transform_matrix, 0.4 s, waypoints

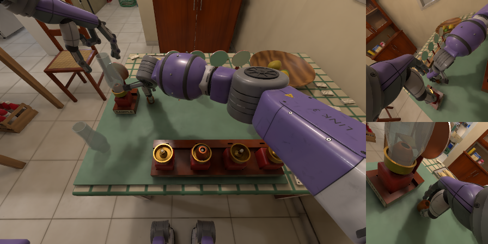R 615 151 42, 0 0 -100, 92 39 0, 27, tips 15 24 125, 24 66 126, 6 66 126, -10 40 66. L 507 213 284, -3 -4 -100, -80 59 0, 67, tips 15 -6 124, 24 -88 126, 6 -88 125, -10 -40 66. Base. Head 0 56. Camera 174 0 482, 57 0 -82, 0 -100 0
right matrix: -0.386 0.922 0.000 0.615 0.922 0.386 -0.002 0.151 -0.002 -0.001 -1.000 0.042; gripper: 0.027; thumb: 0.015 0.024 0.125; index: 0.024 0.066 0.126; middle: 0.006 0.066 0.126; ring: -0.010 0.040 0.066
left matrix: -0.593 -0.804 -0.033 0.507 -0.803 0.594 -0.041 0.213 0.052 0.002 -0.999 0.284; gripper: 0.067; thumb: 0.015 -0.006 0.124; index: 0.024 -0.088 0.126; middle: 0.006 -0.088 0.125; ring: -0.010 -0.040 0.066
base: 0.000 0.000 0.000
head: -0.001 0.970

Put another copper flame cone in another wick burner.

right matrix: -0.418 0.908 0.000 0.610 0.908 0.418 -0.003 0.145 -0.003 -0.002 -1.000 0.049; gripper: 0.010; thumb: 0.017 0.040 0.120; index: 0.023 0.057 0.123; middle: 0.006 0.058 0.122; ring: -0.010 0.040 0.061
left matrix: -0.280 -0.960 -0.027 0.576 -0.954 0.281 -0.103 0.189 0.106 -0.003 -0.994 0.245; middle: 0.006 -0.087 0.125
head: -0.002 0.968
